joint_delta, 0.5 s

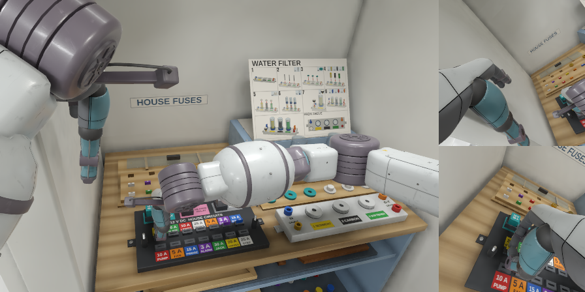R joints 100 7 -88 97 41 -94 104, 677 227 41, -4 13 -99, 97 -24 -7, 0, tips 25 46 135, 28 63 133, 9 55 79. L joints 79 72 -14 134 68 -95 38, 575 360 410, 25 9 -96, -97 9 -24, 119, tips 22 14 152, 30 -130 154, 6 -130 154. Torso joints 452. Base. Camera 131 362 650, 75 -41 -52, -44 -90 7

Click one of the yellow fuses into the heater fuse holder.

R516500507507517490500500t504519488i502491497m500500500 L501500500500500500500500 B500500500
